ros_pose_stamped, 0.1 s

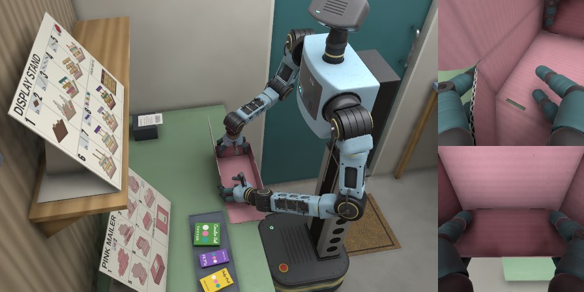R 357 -171 858, 0 -27 -96, 100 1 0, 98, tips 20 -58 131, 19 57 130, -19 56 131, -19 -56 131. L 407 33 853, 47 -75 -46, -87 -49 -8, 62, tips 18 39 131, 19 -40 131, -19 -39 131, -19 39 131. Base. Camera 569 1006 2068, -9 -70 -70, -99 15 -2
right_pose: {position: {x: 0.3568, y: -0.1711, z: 0.8583}, orientation: {x: 0.698, y: 0.703, z: -0.096, w: 0.096}}
right_gripper: {position: 0.0979}
right_thumb: {thumb_x: 0.0195, thumb_y: -0.0576, thumb_z: 0.1306}
right_index: {index_x: 0.0186, index_y: 0.0565, index_z: 0.1302}
right_middle: {middle_x: -0.0186, middle_y: 0.0563, middle_z: 0.1309}
right_ring: {ring_x: -0.0186, ring_y: -0.0560, ring_z: 0.1311}
left_pose: {position: {x: 0.4073, y: 0.0335, z: 0.8533}, orientation: {x: 0.727, y: -0.447, z: 0.468, w: 0.231}}
left_gripper: {position: 0.0620}
left_thumb: {thumb_x: 0.0185, thumb_y: 0.0387, thumb_z: 0.1310}
left_index: {index_x: 0.0186, index_y: -0.0396, index_z: 0.1312}
left_middle: {middle_x: -0.0186, middle_y: -0.0392, middle_z: 0.1307}
left_ring: {ring_x: -0.0186, ring_y: 0.0389, ring_z: 0.1312}
base: {forward: 0.0000, left: 0.0000, turn_left: 0.000}

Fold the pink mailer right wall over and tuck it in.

right_pose: {position: {x: 0.3590, y: -0.1761, z: 0.8644}, orientation: {x: 0.694, y: 0.695, z: -0.118, w: 0.148}}
right_gripper: {position: 0.1001}
right_thumb: {thumb_x: 0.0179, thumb_y: -0.0554, thumb_z: 0.1314}
right_index: {index_x: 0.0186, index_y: 0.0613, index_z: 0.1301}
right_middle: {middle_x: -0.0186, middle_y: 0.0560, middle_z: 0.1309}
left_pose: {position: {x: 0.4050, y: 0.0322, z: 0.8414}, orientation: {x: 0.723, y: -0.461, z: 0.468, w: 0.214}}
left_gripper: {position: 0.0614}
left_thumb: {thumb_x: 0.0185, thumb_y: 0.0380, thumb_z: 0.1310}
left_index: {index_x: 0.0186, index_y: -0.0381, index_z: 0.1311}
left_middle: {middle_x: -0.0186, middle_y: -0.0391, middle_z: 0.1307}
left_ring: {ring_x: -0.0186, ring_y: 0.0546, ring_z: 0.1304}
base: {forward: 0.0000, left: -0.0001, turn_left: 0.000}
